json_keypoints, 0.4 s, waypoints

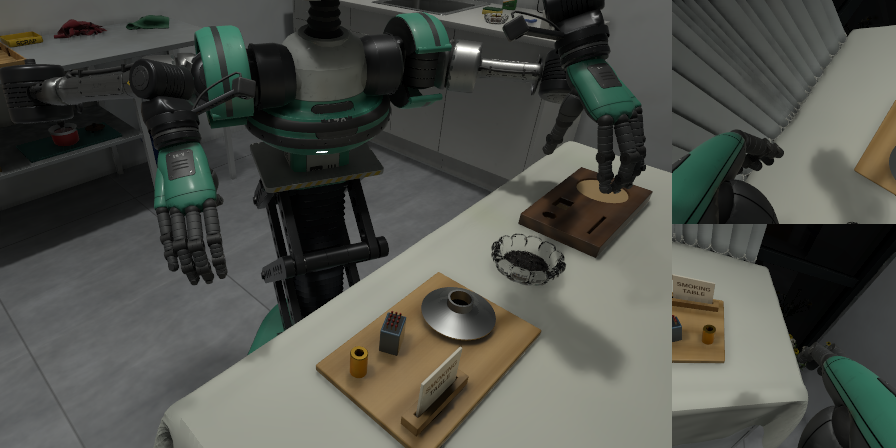R 426 -275 1055, 1 18 -98, 99 -15 -2, 96, tips 15 -37 106, 21 129 107, 4 130 108, -13 131 105, -31 125 83. L 525 218 1139, 0 0 -100, -100 0 0, 96, tips 15 12 123, 21 -106 124, 4 -106 125, -13 -107 122, -28 -104 102. Base. Camera 980 -303 1448, -78 28 -57, 33 94 1
{"right": {"points": [425.7, -297.0, 1172.6, 369.1, -266.4, 1055.9, 483.8, -283.5, 1053.4], "thumb": [15.2, -36.6, 106.1], "index": [21.0, 129.3, 107.0], "middle": [3.8, 130.4, 107.9], "ring": [-12.7, 130.9, 104.6], "little": [-30.6, 125.0, 83.5]}, "left": {"points": [525.4, 217.8, 1258.8, 467.3, 217.8, 1138.9, 583.3, 217.8, 1138.8], "thumb": [15.1, 12.0, 123.1], "index": [21.1, -105.7, 124.2], "middle": [4.0, -106.2, 125.3], "ring": [-12.5, -106.9, 121.5], "little": [-28.1, -104.4, 102.2]}, "base": [0.0, 0.0, 0.000]}

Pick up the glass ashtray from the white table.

{"right": {"points": [432.5, -148.1, 1184.8, 374.4, -153.9, 1064.9, 489.7, -140.6, 1064.6], "thumb": [15.4, -36.8, 105.9], "index": [21.0, 129.4, 106.9], "middle": [3.8, 130.5, 107.6], "ring": [-12.6, 131.0, 104.5], "little": [-30.2, 125.0, 83.5]}, "left": {"points": [523.0, 223.3, 1259.8, 464.9, 223.2, 1139.9, 580.9, 223.3, 1139.8]}, "base": [-0.1, -0.1, 0.000]}
